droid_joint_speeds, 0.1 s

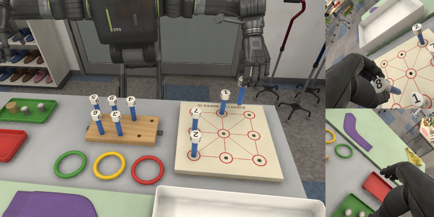R joints 116 80 -69 124 -92 93 -137, 410 -334 303, 0 0 -100, 100 0 0, 96, tips 15 -12 123, 21 106 124, 4 106 125, -13 107 122, -28 104 102. L joints 88 78 -59 102 77 -76 23, 515 426 217, 0 0 -100, -100 0 0, 25, tips 16 -26 125, 21 -67 126, 3 -66 125, -12 -78 122, -27 -80 109. Torso joints 184. Camera 1120 171 661, -74 -2 -68, 1 100 -4

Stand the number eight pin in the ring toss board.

[0.00, 0.00, 0.00, 0.00, 0.00, 0.00, 0.00, 0.00, 0.000, 0.000, 0.000, 0.000, 0.000, 0.000, 0.000, 0.000, 0.000, 0.000, 0.000, 0.000, 0.000, 0.000, 0.000, -0.33, 0.43, -0.08, -0.08, 0.24, 0.52, -0.41, 0.89, 0.000, 0.000, 0.000, 0.000, 0.000, 0.000, 0.000, 0.000, 0.000, 0.000, 0.000, 0.000, 0.000, 0.000, 0.000, 0.000]
